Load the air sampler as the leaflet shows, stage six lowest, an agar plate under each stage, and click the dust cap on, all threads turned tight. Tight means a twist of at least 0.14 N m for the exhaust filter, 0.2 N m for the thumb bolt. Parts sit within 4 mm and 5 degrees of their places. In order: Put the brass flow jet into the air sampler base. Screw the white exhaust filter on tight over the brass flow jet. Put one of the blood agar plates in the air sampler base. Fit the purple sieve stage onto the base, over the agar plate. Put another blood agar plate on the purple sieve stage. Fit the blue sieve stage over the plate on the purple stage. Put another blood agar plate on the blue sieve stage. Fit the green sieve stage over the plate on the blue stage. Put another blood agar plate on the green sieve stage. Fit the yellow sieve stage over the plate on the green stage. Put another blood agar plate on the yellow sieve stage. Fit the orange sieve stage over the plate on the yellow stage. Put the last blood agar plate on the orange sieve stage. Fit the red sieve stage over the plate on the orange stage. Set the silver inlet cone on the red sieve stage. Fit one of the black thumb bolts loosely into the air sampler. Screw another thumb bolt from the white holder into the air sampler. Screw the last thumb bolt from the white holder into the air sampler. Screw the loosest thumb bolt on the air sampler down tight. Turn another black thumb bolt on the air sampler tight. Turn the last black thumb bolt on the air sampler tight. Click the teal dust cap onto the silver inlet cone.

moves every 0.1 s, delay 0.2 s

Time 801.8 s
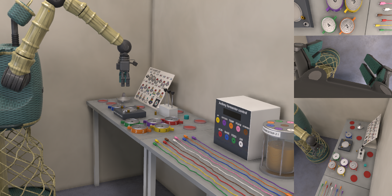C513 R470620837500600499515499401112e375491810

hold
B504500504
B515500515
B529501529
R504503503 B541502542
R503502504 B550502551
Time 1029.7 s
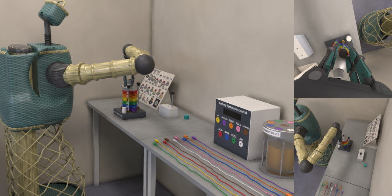C513 R474634910500600499401500515026e500581792

R501500500500519500500e499497500
R501500500500539500500e499496499
R501500500500548500500
R501500500500550500500e498492498
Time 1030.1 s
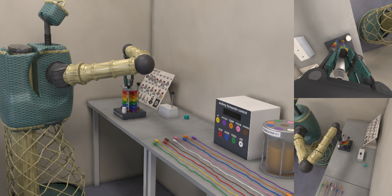C513 R474634910500600499404500527023e500581792

R501500500500551499500
R501500500500551500500e497490500
R501500500500551500500e498493499
R501500500500551500500
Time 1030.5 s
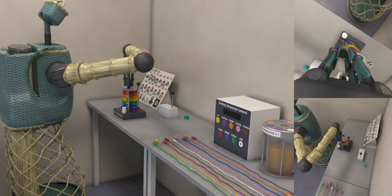C513 R474634910500600499447500585023e499577792

R501500500499551500500e498491500
R501500500499551500500
R501500500499551500500e497489501
R501500500499551499500e498491500
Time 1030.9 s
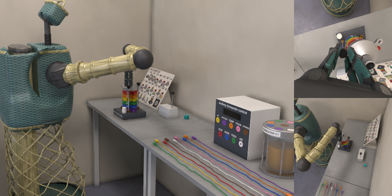C513 R474634910499600500520501598023e498574792

R501500499499551499500
R501500499500550500500e496489500
R501500499500551500500
R500500499500552500500e496489501
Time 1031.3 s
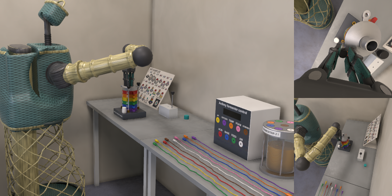C513 R474634910500600499582501557023e497569792

R500500499499552500500e497490501
R500500500499553500500e497489502
R500500500499553500500
R500500500499553500500e496487501
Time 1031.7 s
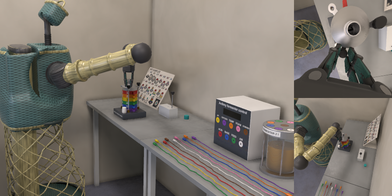C513 R474634910500600500599500483022e495565791

R500500499500553500500
R500500499500553500500e495488501
R500500500500553500500
R499500500500552500500e495487502
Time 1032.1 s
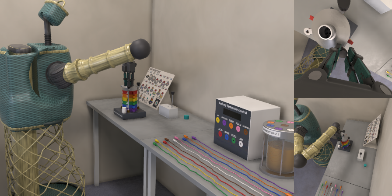C513 R474634910500600500556500417022e493559792

R499500500500552500500
R499500500500553501500e494487502
R499500500500553501500e494488502
R499500500500552500500e494486503
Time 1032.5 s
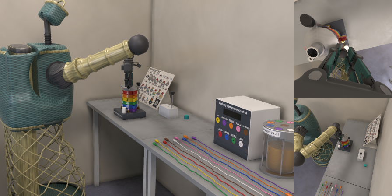C513 R474634910500600499480500402022e491553793

R499500500500546500500
R499500500500526500500
hold
hold
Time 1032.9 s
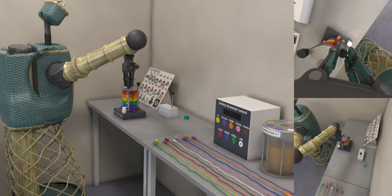C513 R474634910500600500417500444022e488546793

R500500501500500500510
R500500501500500500507
hold
hold
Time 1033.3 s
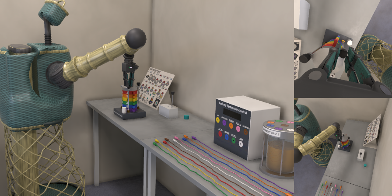C513 R474634910500600499414500450026e488545794

R499500500500499500500
R499499500500484500500e503508499
R500498500499463500500
R501499500500451500500e507516498
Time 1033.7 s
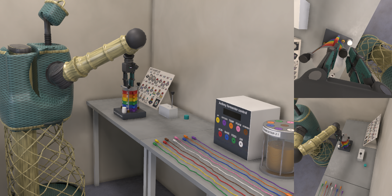C513 R474634910500600499416500446030e488546794

R500499500500448500500e508518497
R499500500500447500500
R499500500500447500500e506514499
R500500501500448500500e507516499
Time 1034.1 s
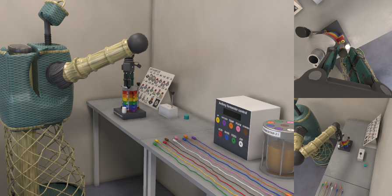C513 R474633909500600499473499404030e490552793

R500500500500448500500e506515499
R500500500500447500500
R500500500500447499500e504512500
R499500501500448499500e505514500
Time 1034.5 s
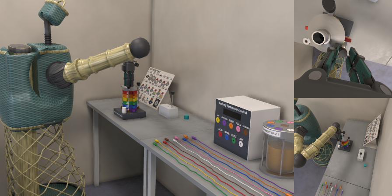C513 R474633910500600499551500414030e493558792

R500500500500448500500e505515499
R500500500499448500500
R499500500500449500500e503509501
R499500501500450500500e504512500
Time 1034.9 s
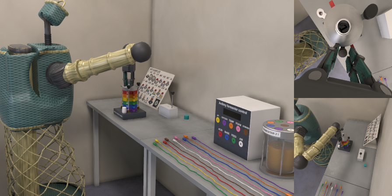C513 R474633909500600499597500476030e495564791

R500500500500450500500
R500500500500450500500e503510501
R500499501500450499500e504512501
R500500500500450499500
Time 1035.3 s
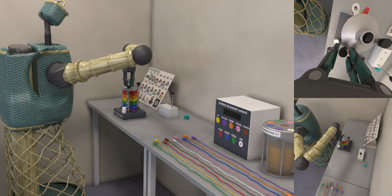C513 R474633909500600499587501550030e496568792

R500500500500450500500e503511499
R499500500500450500500
R500500500500450500500e502509501
R500500500500450500500e502509501
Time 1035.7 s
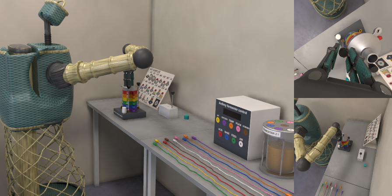C513 R474633910500600499528501596030e498573792

R500500500500450500500e502509501
R500500500500450500500e503511501
R500500501500450499500
R499500501500450499500e502507502
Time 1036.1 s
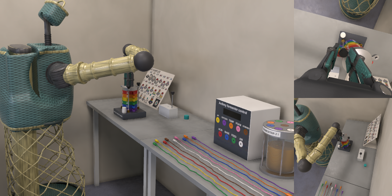C513 R474633909500600499454500589030e499577792

R499499500499450500500e503511502
R500500500499452500500
R500501500500469500500
R499500500500489500500
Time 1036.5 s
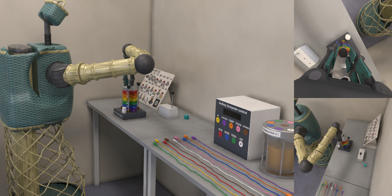C513 R474633910500600499405500533030e500581792

R499500500
hold
R500500501500500500485
hold
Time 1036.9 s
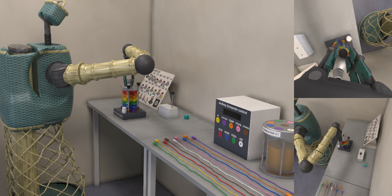C513 R474634909500600499401500514030e500582792

hold
R501500500
R501500500500503500500
R501500500500520500500e500500499
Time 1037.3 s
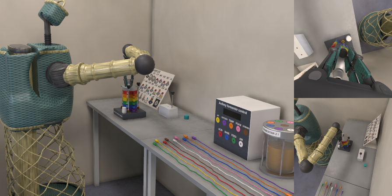C513 R474634910500600499401500514023e500582793

R501500500500540500500
R501500500500550500500e498492498
R501500500500552500500
R501500500500553500500e498493498
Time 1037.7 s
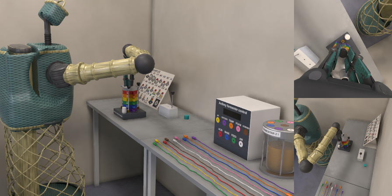C513 R474634910500600499414500551023e500580793

R501500500500553500500
R501500499500552500500e497491498
R501500499500553499500
R501500499500553499500e497490499
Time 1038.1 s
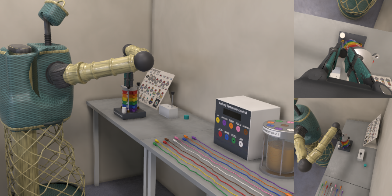C513 R474634910499600499476501597023e499577792

R501500499500552500500
R501500499500552500500e497491500
R501500499499553500500
R501500499499553500500e497490501
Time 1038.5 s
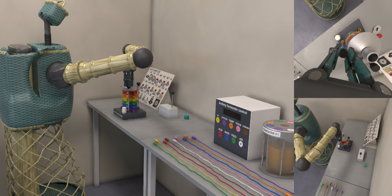C513 R474634910500600500551500586023e498572792

R501500499499553500500
R500500499499552500500e497490501
R500500499499552500500
R500500499499553500500e497489501
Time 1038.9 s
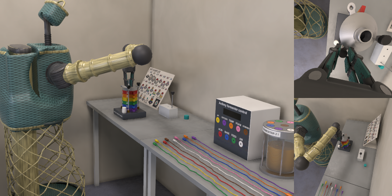C513 R474634910500600500597500524023e496568791

R500500499499553500500
R500500499500553500500e496488501
R500500499500552500500
R500500499500552500500e495488501
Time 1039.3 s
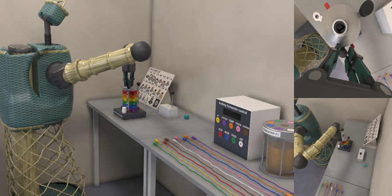C513 R474634910500600499585500448023e495563792

R500500499500553501500e495490501
R500500500500553501500e495489501
R500500500500552500500e495487502
R500500500500552500500
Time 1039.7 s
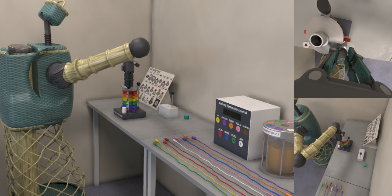C513 R474634910500600500523500403023e493558792

R500500500500550500500e494486502
R500500500499532500500
R500500500499512500500
hold
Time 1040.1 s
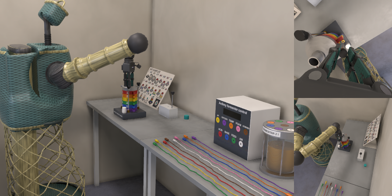C513 R474634910500600500451500413023e490552792

hold
R500500500500500500510
hold
hold
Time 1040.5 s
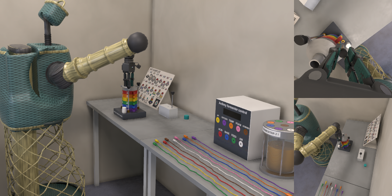C513 R474634910500600499447499415023e490551793

hold
R499499500
R499492500
R500483500500499500505
R507472502500498500500e496494496
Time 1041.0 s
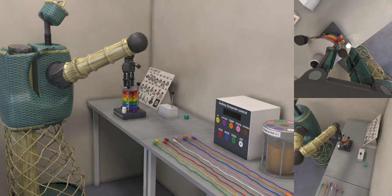C513 R474634909500600499447499415033e490551793

R517466503500496500500e496495496
R532477504500493500500e500501499
R544494506500490500500e505509503
R550506508500488500500e508513506
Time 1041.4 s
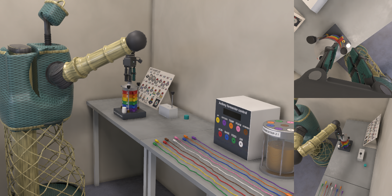C513 R478623910500600499450499413038e488548791

R551510508500488499500e509514508
R550511507500488499500e509514510
R550512507500488499500e509514511
R551512507500489499500e509514512
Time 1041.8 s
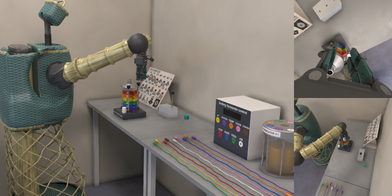C513 R498623913499600499465499406038e491553793

R551512507500489499500e509513514
R550512508500488499500e509513515
R550512508500488499500e509513517
R550512507500488499500e509514518
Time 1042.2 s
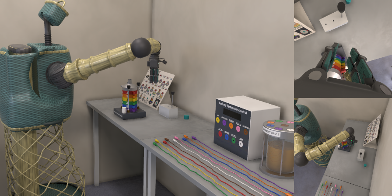C513 R521628915499600499482499402038e495559798

R549512507500489498500e508512519
R541510506500491498500e506509518
R532508505500492499500e505509515
R522505504501494499500
